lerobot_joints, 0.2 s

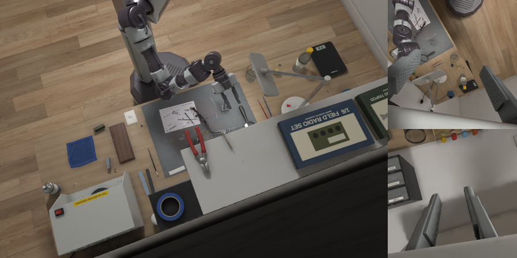R joints 40 27 -12 114 -23 -103 64, 643 -350 1126, 72 -47 -51, 58 82 6, 38. L joints 163 -10 -134 51 15 111 -119, 371 -74 1496, 0 0 -100, 0 100 0, 104. Torso joints 764. Camera 683 -873 2376, -12 26 -96, 91 42 0
{"right_j1.pos": 40.2, "right_j2.pos": 26.5, "right_j3.pos": -12.4, "right_j4.pos": 114.3, "right_j5.pos": -23.1, "right_j6.pos": -103.1, "right_j7.pos": 63.6, "right_grip.pos": 37, "left_j1.pos": 163.5, "left_j2.pos": -9.8, "left_j3.pos": -133.8, "left_j4.pos": 51.1, "left_j5.pos": 15.1, "left_j6.pos": 111.2, "left_j7.pos": -119.1, "left_grip.pos": 100, "t1.pos": 764.0}

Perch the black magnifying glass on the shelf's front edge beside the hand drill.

{"right_j1.pos": 38.2, "right_j2.pos": 26.4, "right_j3.pos": -18.3, "right_j4.pos": 111.4, "right_j5.pos": -22.4, "right_j6.pos": -101.2, "right_j7.pos": 69.9, "right_grip.pos": 37, "left_j1.pos": 163.5, "left_j2.pos": -9.8, "left_j3.pos": -133.8, "left_j4.pos": 51.0, "left_j5.pos": 15.1, "left_j6.pos": 111.2, "left_j7.pos": -119.1, "left_grip.pos": 100, "t1.pos": 764.0}
